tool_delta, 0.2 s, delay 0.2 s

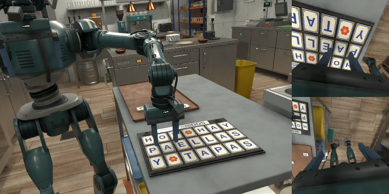R -305 102 560, 0 100 0, -83 0 -56, 110. L 28 363 563, 0 100 1, -98 0 -18, 52. Base. Camera 404, -3 36 93, 100 9 0

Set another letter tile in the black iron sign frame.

R500500500 L454523464499501517500 B500500500
